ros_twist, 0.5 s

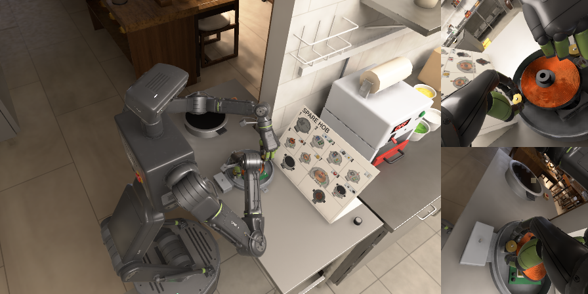R 340 -45 56, 1 0 -100, 27 96 1, 36, tips 15 21 125, 23 72 125, 7 73 125, -10 40 66, -22 39 59. L 501 -42 56, 0 -1 -100, 15 99 -1, 14, tips 19 -31 124, 24 -62 126, 5 -57 124, -10 -43 56, -22 -42 51. Base. Camera -174 -710 1205, 35 54 -76, 85 -52 2

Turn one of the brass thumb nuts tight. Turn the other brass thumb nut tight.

right_twist: {linear: {x: 0.001, y: 0.000, z: 0.000}, angular: {x: 0.00, y: 0.00, z: 0.00}}
right_gripper: {position: 0.036}
right_thumb: {thumb_x: 0.000, thumb_y: 0.000, thumb_z: 0.000}
right_index: {index_x: 0.000, index_y: 0.000, index_z: 0.000}
right_middle: {middle_x: 0.000, middle_y: 0.000, middle_z: 0.000}
right_ring: {ring_x: 0.000, ring_y: 0.000, ring_z: 0.000}
right_little: {little_x: 0.000, little_y: 0.000, little_z: 0.000}
left_twist: {linear: {x: 0.000, y: 0.000, z: 0.000}, angular: {x: 0.00, y: 0.00, z: 0.00}}
left_gripper: {position: 0.017}
left_thumb: {thumb_x: 0.020, thumb_y: 0.071, thumb_z: 0.032}
left_index: {index_x: 0.008, index_y: -0.048, index_z: 0.017}
left_middle: {middle_x: -0.001, middle_y: -0.025, middle_z: 0.011}
left_ring: {ring_x: 0.000, ring_y: 0.000, ring_z: 0.000}
left_little: {little_x: 0.000, little_y: 0.000, little_z: 0.000}
cmd_vel: {linear: {x: 0.000, y: 0.000}, angular: {z: 0.000}}
